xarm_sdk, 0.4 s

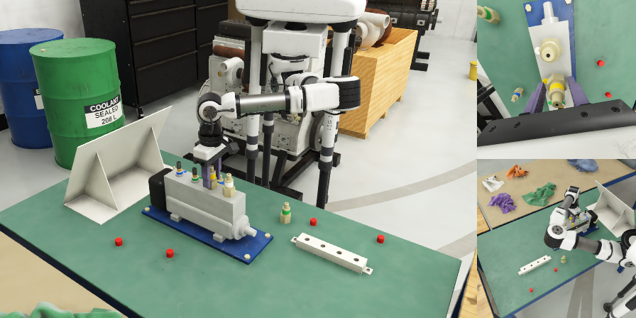R 679 -123 185, 0 -1 -100, 98 -20 0, 44. Base. Camera 1612 250 809, -83 -26 -48, -30 95 1
arm.set_servo_cartesian([678.9, -123.0, 185.0, -179.9, 0.4, 78.4])
arm.set_gripper_position(338)
base.move(0.0, 0.0, 0.0)

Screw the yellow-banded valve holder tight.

arm.set_servo_cartesian([679.2, -123.0, 184.4, -179.9, 0.3, 83.5])
arm.set_gripper_position(29)
